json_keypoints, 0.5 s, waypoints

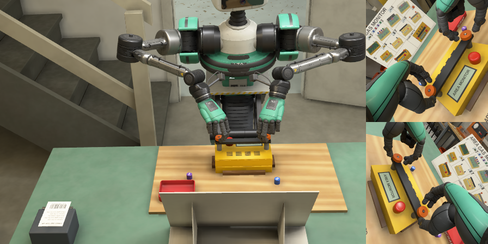R 538 -85 137, 0 2 -100, 79 61 1, 30, tips 15 25 124, 24 70 125, 6 70 125, -10 41 62, -21 39 58. L 537 84 134, 0 1 -100, -90 44 1, 30, tips 15 -24 124, 24 -69 125, 6 -69 125, -10 -40 63, -21 -39 58. Base. Camera 2077 -63 1151, -85 -8 -53, -6 100 -6
{"right": {"points": [537.1, -86.8, 256.7, 517.7, -100.0, 136.4, 557.4, -69.6, 137.1], "thumb": [15.2, 24.5, 124.0], "index": [23.9, 69.6, 124.8], "middle": [6.1, 69.5, 124.9], "ring": [-9.9, 40.8, 62.1], "little": [-21.3, 39.2, 57.9]}, "left": {"points": [537.1, 82.1, 253.5, 514.4, 94.7, 133.8, 559.3, 72.7, 133.4], "thumb": [15.0, -24.0, 124.2], "index": [24.0, -68.7, 125.5], "middle": [6.1, -69.4, 124.9], "ring": [-9.7, -40.0, 62.8], "little": [-21.2, -39.1, 57.8]}, "base": [0.0, 0.0, 0.000]}

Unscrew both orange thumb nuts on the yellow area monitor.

{"right": {"points": [536.6, -85.4, 252.7, 512.6, -76.9, 132.8, 560.8, -90.4, 132.6], "thumb": [15.4, 24.6, 124.1], "index": [24.1, 69.5, 125.0], "middle": [5.6, 69.3, 124.7], "ring": [-9.9, 40.8, 65.4], "little": [-21.4, 39.0, 59.5]}, "left": {"points": [536.9, 84.4, 252.3, 532.0, 108.7, 132.3, 541.2, 59.9, 132.3], "thumb": [15.1, -24.5, 124.2], "index": [24.0, -68.8, 125.4], "middle": [6.0, -69.7, 124.9], "ring": [-9.7, -40.3, 65.8], "little": [-21.3, -39.3, 59.3]}, "base": [0.1, 0.0, 0.000]}
